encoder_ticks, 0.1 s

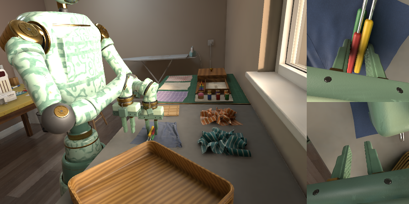R joints 42 26 -69 115 89 -127 32, 328 -82 69, 0 0 -100, 100 -3 0, 24. L joints 36 0 -53 81 68 -125 10, 408 -7 24, 0 0 -100, -100 -5 0, 25. Torso joints 370. Base. Camera 670 -792 454, -28 90 -33, 96 27 -8
2522,2343,1261,3360,3062,601,2413,24,2455,2044,1445,2972,2818,629,2163,25,370,0,0,2048

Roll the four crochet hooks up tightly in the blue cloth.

2522,2343,1261,3361,3062,601,2413,24,2453,2058,1450,2985,2826,624,2155,24,370,0,0,2048
